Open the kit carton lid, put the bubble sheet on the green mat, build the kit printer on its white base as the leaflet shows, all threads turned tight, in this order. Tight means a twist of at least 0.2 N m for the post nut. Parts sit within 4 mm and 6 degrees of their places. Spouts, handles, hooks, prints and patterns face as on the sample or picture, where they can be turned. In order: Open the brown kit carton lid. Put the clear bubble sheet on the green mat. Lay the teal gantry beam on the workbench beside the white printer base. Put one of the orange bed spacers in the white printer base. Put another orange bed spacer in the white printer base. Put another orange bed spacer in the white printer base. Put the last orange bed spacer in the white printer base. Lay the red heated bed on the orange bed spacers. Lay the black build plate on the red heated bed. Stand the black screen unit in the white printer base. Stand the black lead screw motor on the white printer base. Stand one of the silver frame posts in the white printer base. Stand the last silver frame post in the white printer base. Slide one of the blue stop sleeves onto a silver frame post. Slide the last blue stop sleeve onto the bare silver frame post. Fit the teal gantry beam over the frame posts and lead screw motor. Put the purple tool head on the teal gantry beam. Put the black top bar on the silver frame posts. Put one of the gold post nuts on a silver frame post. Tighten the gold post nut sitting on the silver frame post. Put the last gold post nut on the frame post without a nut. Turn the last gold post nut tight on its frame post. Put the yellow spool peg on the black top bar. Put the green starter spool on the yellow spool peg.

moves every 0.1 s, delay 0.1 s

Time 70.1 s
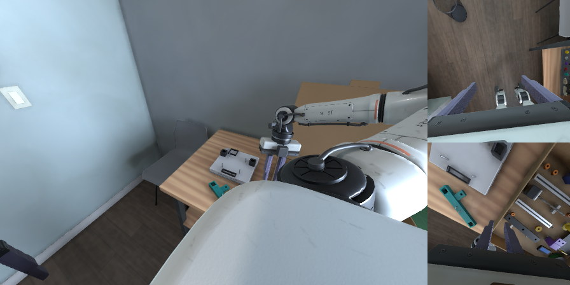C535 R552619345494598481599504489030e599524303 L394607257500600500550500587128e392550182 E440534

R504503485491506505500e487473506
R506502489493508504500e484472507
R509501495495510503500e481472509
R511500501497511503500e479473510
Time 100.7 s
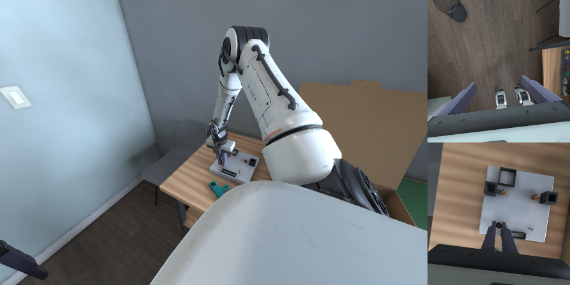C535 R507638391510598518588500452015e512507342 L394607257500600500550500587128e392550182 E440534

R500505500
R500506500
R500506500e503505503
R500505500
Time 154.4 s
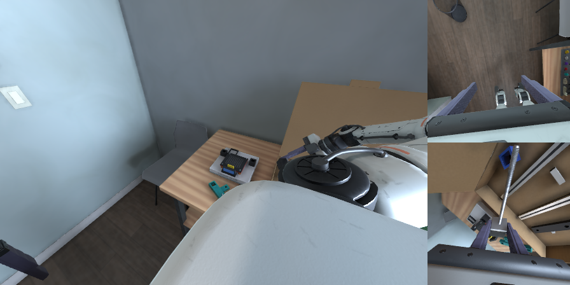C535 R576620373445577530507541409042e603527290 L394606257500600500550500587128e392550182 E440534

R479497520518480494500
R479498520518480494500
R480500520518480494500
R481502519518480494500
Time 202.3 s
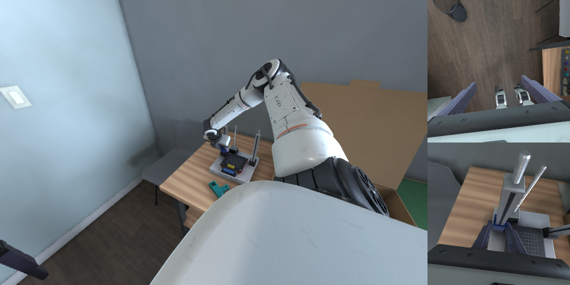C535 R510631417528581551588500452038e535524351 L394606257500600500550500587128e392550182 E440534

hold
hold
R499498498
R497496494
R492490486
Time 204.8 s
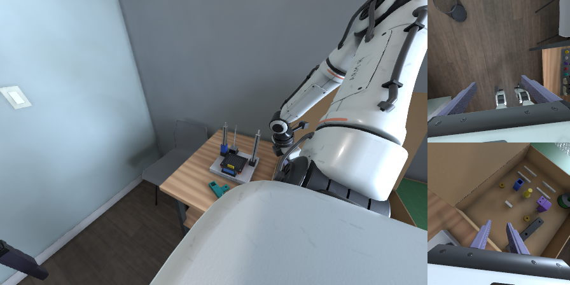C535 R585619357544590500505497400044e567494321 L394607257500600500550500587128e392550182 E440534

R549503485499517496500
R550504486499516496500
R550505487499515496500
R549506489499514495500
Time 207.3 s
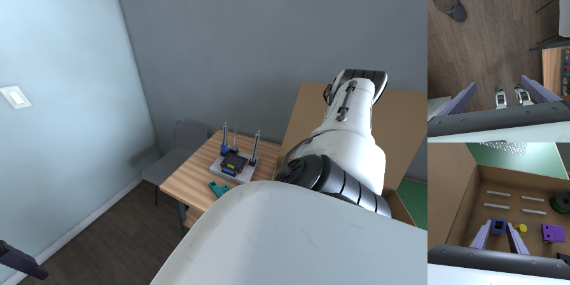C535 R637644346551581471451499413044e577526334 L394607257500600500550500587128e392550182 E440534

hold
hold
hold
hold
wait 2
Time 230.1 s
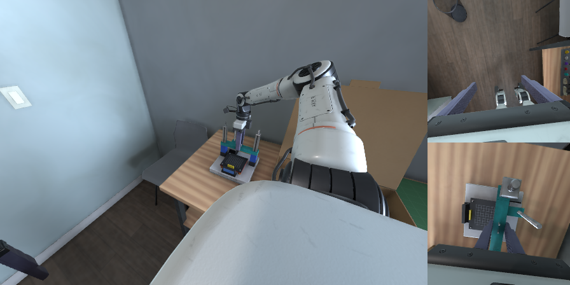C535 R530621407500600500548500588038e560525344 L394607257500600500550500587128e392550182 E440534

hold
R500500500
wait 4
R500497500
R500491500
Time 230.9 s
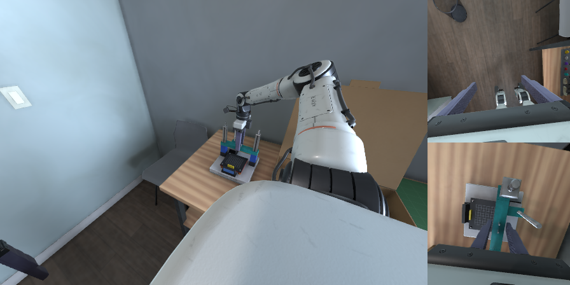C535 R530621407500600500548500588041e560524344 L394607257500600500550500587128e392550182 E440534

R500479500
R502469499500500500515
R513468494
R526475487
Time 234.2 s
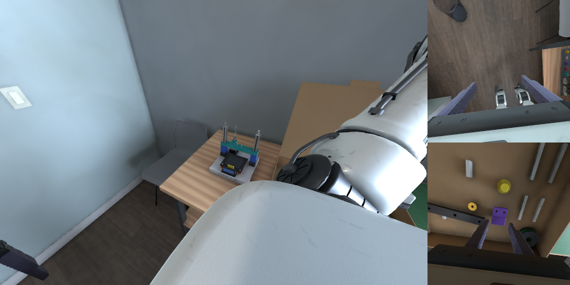C535 R616634311490598482588500452056e586504309 L394607257500600500550500587128e392550182 E440534

hold
R500504501
R500510501500501500500
R500516500
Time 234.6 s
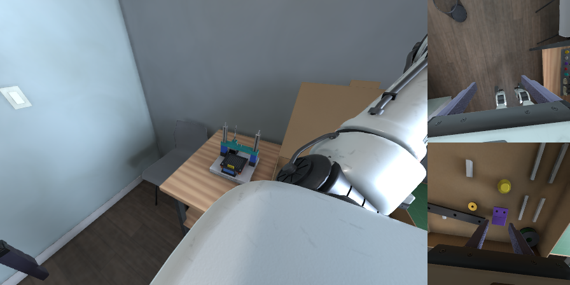C535 R616634311490598482588500452056e586504309 L394607257500600500550500587128e392550183 E440534

R500518500
R500516500
R500511500
R500506500
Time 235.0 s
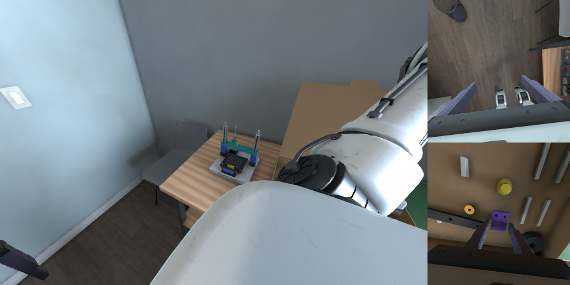C535 R616642311490598482587500451056e589511311 L394607257500600500550500587128e392550182 E440534

hold
hold
R500499500500500500474
hold
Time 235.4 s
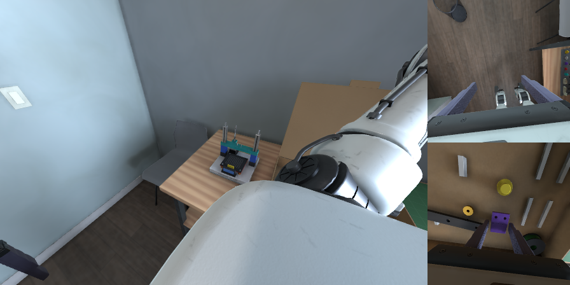C535 R616643311490598482587500451056e589511311 L394607257500600500550500587128e392550182 E440534

hold
hold
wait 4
R500497500
R500492500
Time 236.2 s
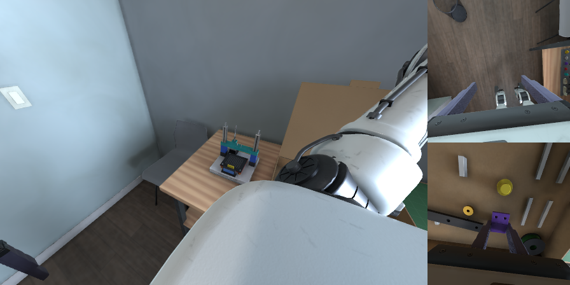C535 R616643311490598482587500451041e589511311 L394607257500600500550500587128e392550182 E440534

R500480500
R500467500
R500456500
R499451500
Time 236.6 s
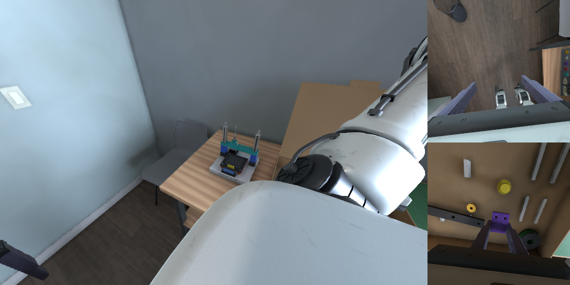C535 R616634311491598482587499451041e586504309 L394607257500600500550500587128e392550182 E440534

R500449500e474470496
R500449499e468474506
R499449500e466478510
R499450501e466483513
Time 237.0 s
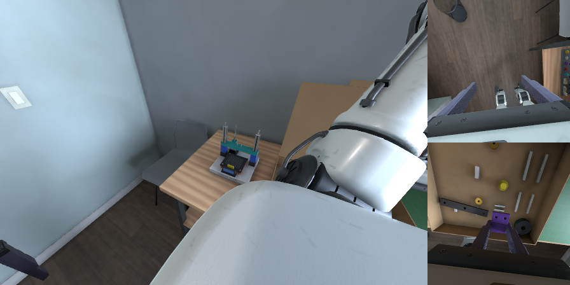C535 R616612311491598482587499452041e574490308 L394607257500600500550500587128e392550183 E440534

R495453508e465489518
R490459516e464496524
R483470528e463503530
R477480536e463509533
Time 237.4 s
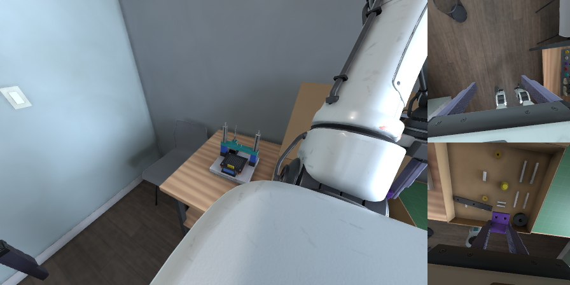C535 R614591314491598482587500452041e558484316 L394607257500600500550500587128e392550183 E440534

R473488541e463514533
R472494542e465518530
R471498542e471514520
R470500541e477507510
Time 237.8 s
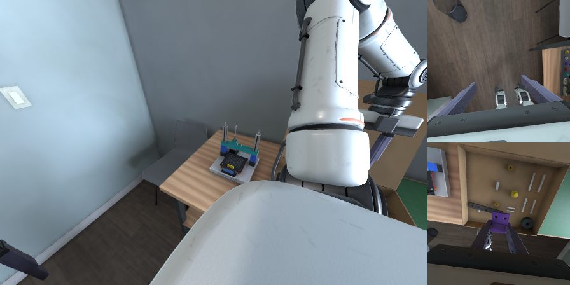C535 R603584332491598481588499452041e541490330 L394607257500600500550500587128e392550182 E440534

R469499541e480503506
R468499540e481503505
R467499539e482504504
R466500538e482505504
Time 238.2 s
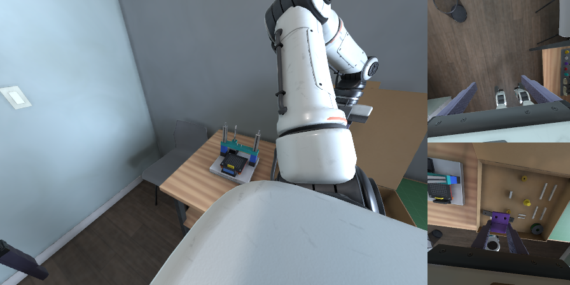C535 R589584350490598481587499452041e531493334 L394607257500600500550500587128e392550182 E440534

R465499537e482506504
R464499535e483506504
R462499534
R460499533
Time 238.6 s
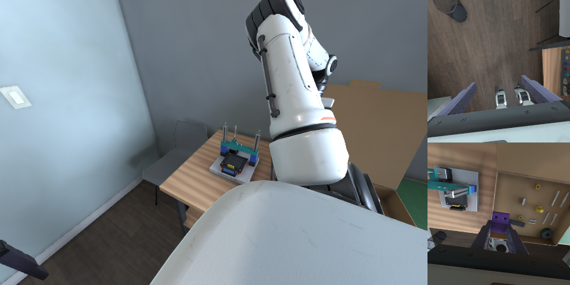C535 R573584366491598481587499452041e522496336 L394607257500600500550500587128e392550182 E440534

R459500530e501493494
R458499529e512487490
R458498529e507493495
R457499527
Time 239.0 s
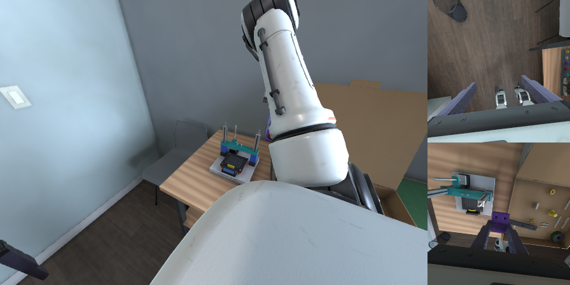C535 R553584382491598481588499452041e521494334 L394606257500600500550500587128e392550183 E440534

R456503525e493508506
R456507524e500508506
R461514521e507509508
R467523518e511511510
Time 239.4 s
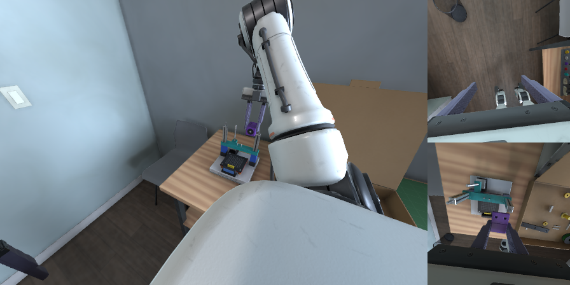C535 R536585392491598481588499452041e520497336 L394607257500600500550500587128e392550182 E440534

R478535512e515514512
R488544507e513517513
R495548502
R499545500
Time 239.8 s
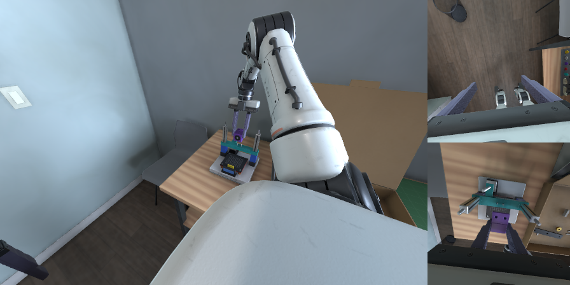C535 R525600398490598481587499452041e524504342 L394607257500600500550500587128e392550182 E440534

R501534500
R501521500
R500509500
hold
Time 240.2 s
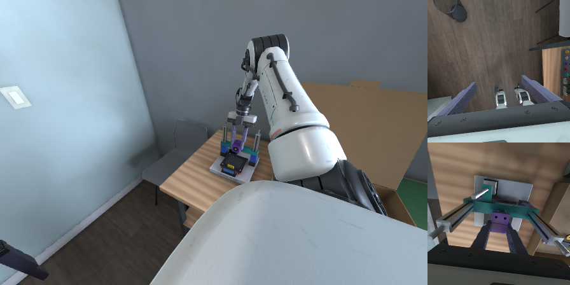C535 R525615398490598482587500451041e525511346 L394607257500600500550500587128e392550182 E440534

hold
hold
R501501501
R502502503500499500500
R503503504
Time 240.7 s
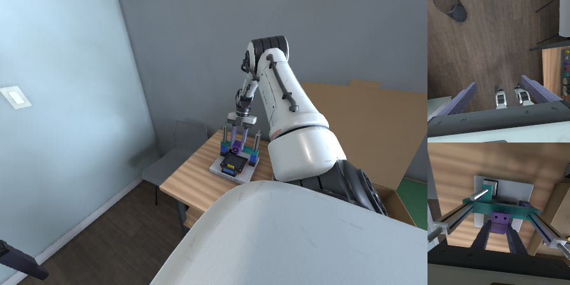C535 R525616398490598482587500451041e526511346 L394607257500600500550500587128e392550182 E440534

R502503503
R501504501
R500505500
R500506500
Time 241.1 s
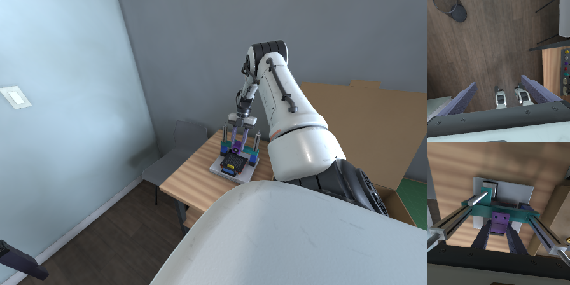C535 R526618399490598482588500452041e526514347 L394607257500600500550500587128e392550182 E440534

R499505499
R499504498
R499504498
R499505499
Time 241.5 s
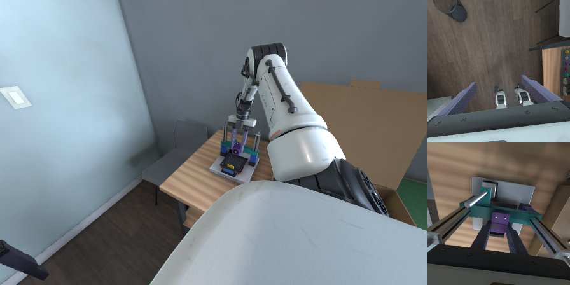C535 R525620399490598482588500452041e526514347 L394607257500600500550500587128e392550182 E440534

R499505499
hold
hold
R500501499
R500500499500500500510
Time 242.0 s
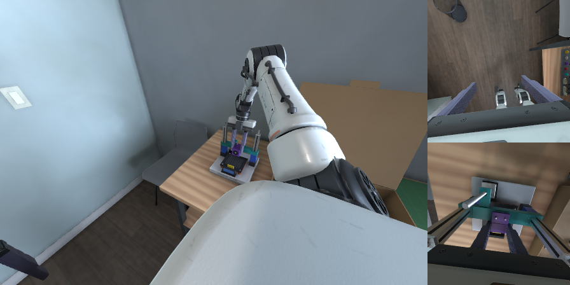C535 R525621399491598482588500452041e526515348 L394607257500600500550500587128e392550183 E440534

R500500500500500500509
hold
hold
hold
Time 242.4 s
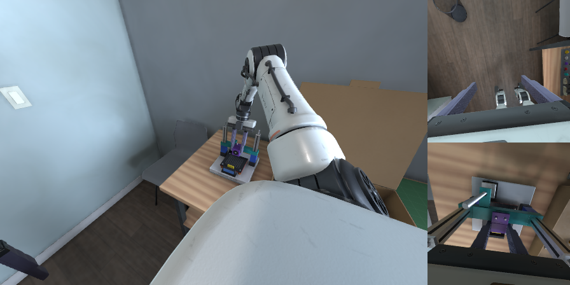C535 R525621399491598482588500452050e526515348 L394607257500600500550500587128e392550182 E440534

hold
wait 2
R500496500
R500491500
R500480499
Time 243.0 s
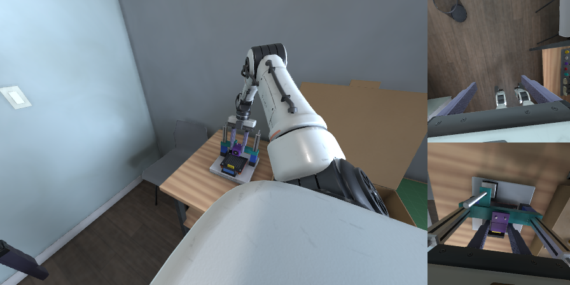C535 R525619399491598482588500452050e526514347 L394607257500600500550500587128e392550182 E440534

R502471497500502500496e497482491
R508474489500507499500
R516484479501513498500
R524496469501519498500e511469481
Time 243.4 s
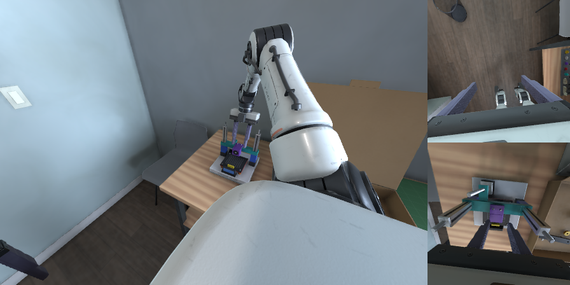C535 R528610395490598484584499446050e526507343 L394606257500600500550500587128e392550182 E440534

R529506461501522498500e516472481
R530513459501524498500e514478483
R530515460501526498500
R530516460501527498500
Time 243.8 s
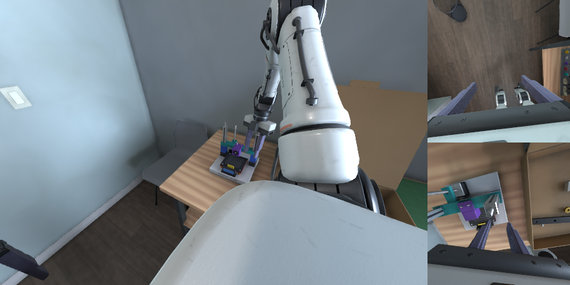C535 R542614377487599491555500417046e533493334 L394607257500600500550500587128e392550183 E440534

R530516460501527498500
R530516460500527499500
R529516461500528500500
R529516461501528501500
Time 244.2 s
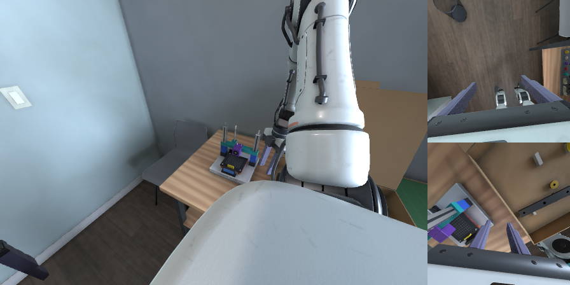C535 R554620361486599498521500402046e539490330 L394607257500600500550500587128e392550182 E440534

R530516461501527501500e530501490
R530516460500527501500e531504490
R530516461500526501500e538505486
R529518462500525502500e544509482
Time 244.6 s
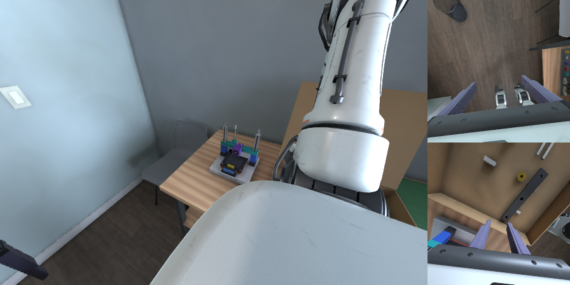C535 R567627344485599506478502402046e554490325 L394606257500600500550500587128e392550182 E440534

R528521462500524503500e546514480
R524523467500521502500e544518480
R519524475499517502500e538520482
R512520485499511501500e526517488
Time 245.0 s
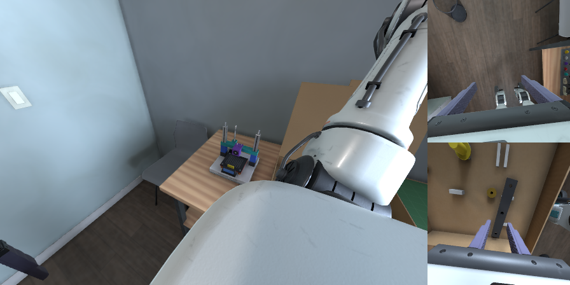C535 R578637328483598512446501416046e574496316 L394607257500600500550500587128e392550183 E440534

R505513494499505500500e514512494
R501506498e505505499
R501502500e500501501
R500500500500501500500e499500501
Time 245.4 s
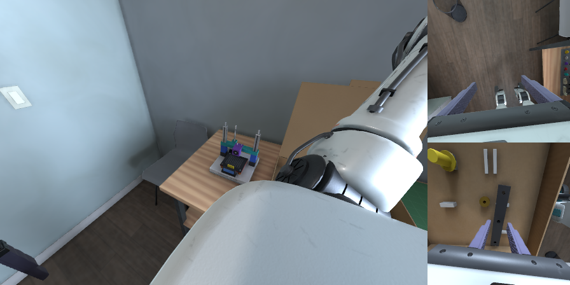C535 R580642325483598512440500420046e582501312 L394607257500600500550500587128e392550182 E440534

Re499500501
hold
hold
R500506501500499500500
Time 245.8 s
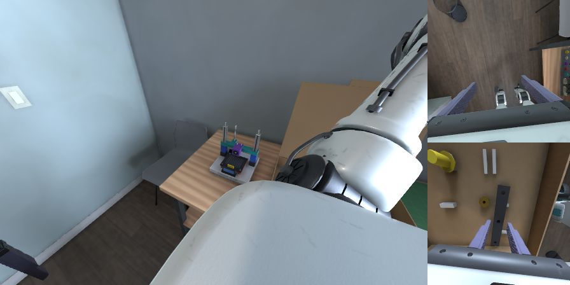C535 R580642325483598513439500420046e582501312 L394606257500600500550500587128e392550182 E440534

R500512501
R501514501
R501513501
R500508500
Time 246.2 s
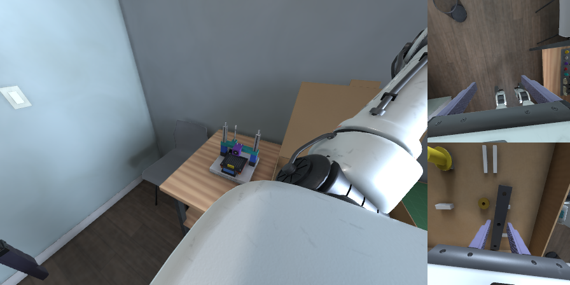C535 R580647326483598512440500420046e586507312 L394606257500600500550500587128e392550182 E440534

hold
hold
R500499500500500500474
hold
R500500500
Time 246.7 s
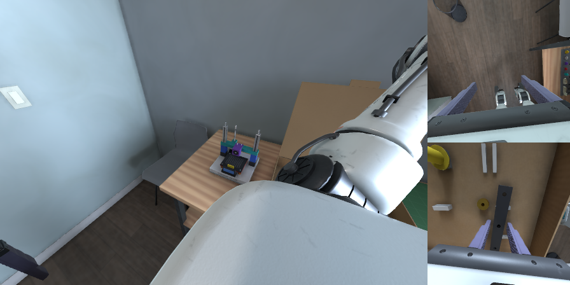C535 R580648326483598512440500420046e587507312 L394606257500600500550500587128e392550182 E440534

hold
hold
hold
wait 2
R500497500
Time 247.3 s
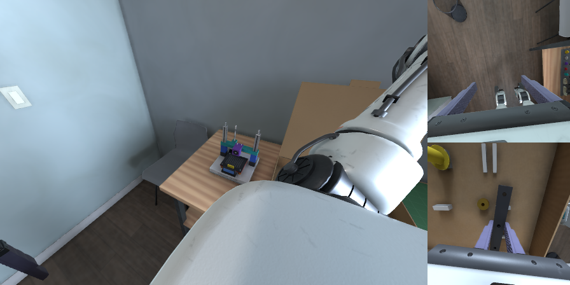C535 R580648326483598512440500420031e587507311 L394606257500600500550500587128e392550182 E440534

R500492500
R500478501
R500465502
R500455506500499500500
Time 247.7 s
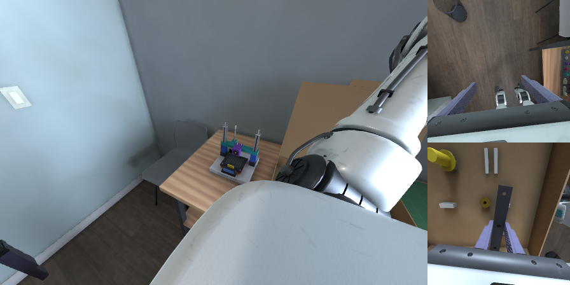C535 R580641326483598512440500420031e583502312 L394606257500600500550500587128e392550182 E440534

R500451511
R500451516500498501500
R499452521500498501500e449478509
R499455527e446487516
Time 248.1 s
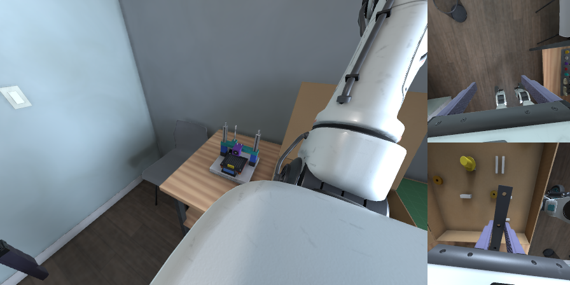C535 R580619332483598512442500419031e562487316 L394606257500600500550500587128e392550183 E440534

R499458532500498500500e446498522
R499461536e450507524
R497465539501499501500e456513524
R495468542501498501500e467514518
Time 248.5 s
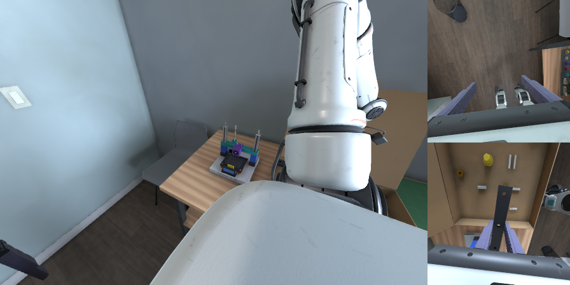C535 R580601346483598511443499418031e538485325 L394607257500600500550500587128e392550182 E440534

R494471544e479509510
R493474545501499500500e487506506
R491477546501498500500e492506506
R488479547e495507506
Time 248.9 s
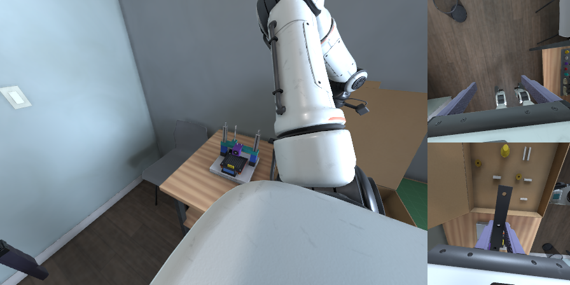C535 R576587368483598510446499416031e526491332 L394606257500600500550500587128e392550183 E440534

R486482547501499500500e497508507
R483485547501498500500e498509509
R480487546e499511510
R476489545501499500500e498512510
